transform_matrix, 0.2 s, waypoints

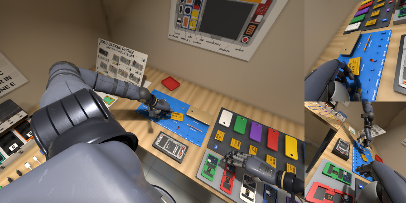R 460 -65 89, -4 26 -97, -13 96 26, 96, tips 15 -12 123, 21 106 124, 4 106 125, -13 107 122, -28 104 102. L 409 351 54, -2 -4 -100, -92 40 0, 19, tips 17 -23 107, 17 -71 108, 6 -43 74, -10 -40 66, -21 -39 59. Base. Head 51 51. Camera 98 60 715, 39 49 -78, 78 -62 0
right matrix: -0.991 -0.128 -0.036 0.460 -0.133 0.958 0.256 -0.065 0.001 0.258 -0.966 0.089; gripper: 0.096; thumb: 0.015 -0.012 0.123; index: 0.021 0.106 0.124; middle: 0.004 0.106 0.125; ring: -0.013 0.107 0.122; little: -0.028 0.104 0.102
left matrix: -0.397 -0.918 -0.019 0.409 -0.917 0.397 -0.043 0.351 0.047 0.001 -0.999 0.054; gripper: 0.019; thumb: 0.017 -0.023 0.107; index: 0.017 -0.071 0.108; middle: 0.006 -0.043 0.074; ring: -0.010 -0.040 0.066; little: -0.021 -0.039 0.059
base: 0.000 0.000 0.000
head: 0.898 0.891

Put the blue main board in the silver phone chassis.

right matrix: -0.992 -0.124 -0.033 0.460 -0.129 0.958 0.256 -0.065 0.000 0.258 -0.966 0.090
left matrix: -0.589 -0.808 -0.013 0.421 -0.808 0.589 -0.021 0.414 0.024 -0.002 -1.000 0.053; gripper: 0.018; index: 0.017 -0.070 0.108; ring: -0.010 -0.040 0.065
base: 0.000 0.000 0.001
head: 0.896 0.891
